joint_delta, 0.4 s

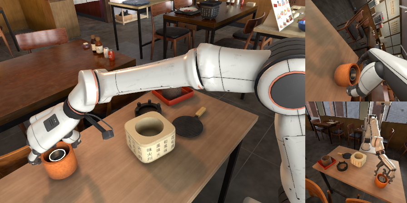R joints -9 16 94 26 39 -101, 732 176 82, 43 -17 -89, 38 93 1, 61, tips 21 10 177, 22 123 178, 9 62 104, -14 57 92, -30 55 84. Torso joints 306. Camera 217 389 585, 46 -68 -57, -84 -54 -3

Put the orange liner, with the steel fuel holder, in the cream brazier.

R501493487479520513484t502527498i502473498m500499492r500500493l501502495
